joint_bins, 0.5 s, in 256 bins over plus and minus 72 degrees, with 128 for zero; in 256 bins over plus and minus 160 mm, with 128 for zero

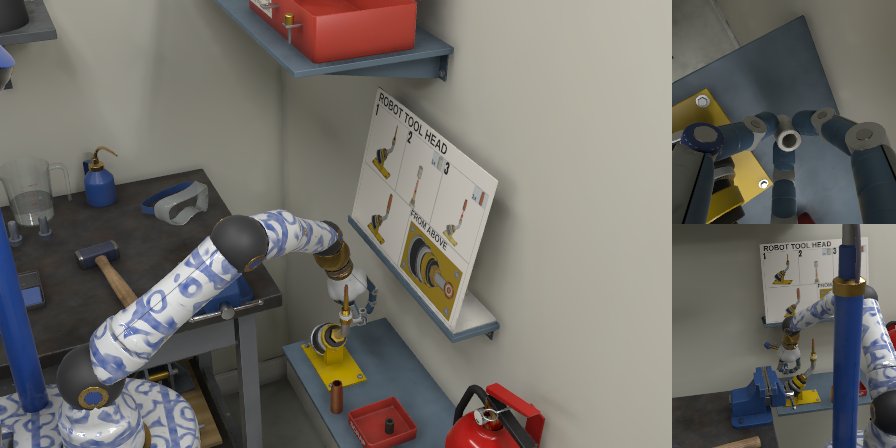R joints 1 48 38 87 -53 39 109, 636 230 94, 38 8 -92, 62 -76 19, 14, tips 0 -14 147, 14 8 146, -13 8 146. Torso joints 494. Camera 128 -1065 1212, 27 80 -54, 95 -32 1

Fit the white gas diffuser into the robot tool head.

143 102 145 141 147 142 116 0 128 128 128 128 128 128 128 128 128 128
